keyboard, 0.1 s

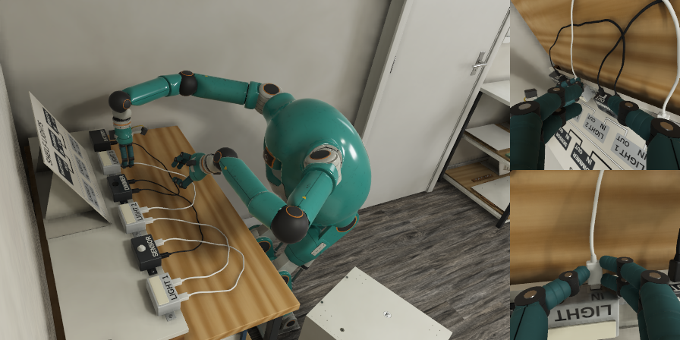R -350 915 1263, 6 100 -6, 45 -8 -89, 11, tips 0 -14 144, 12 13 146, -12 13 146. L -149 838 1131, -65 61 45, 1 60 -80, 29, tips 0 23 145, 12 -23 147, -12 -23 147. Base. Camera 985, 7 57 82, 99 -13 0

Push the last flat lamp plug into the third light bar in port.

R> a1 s1 x10
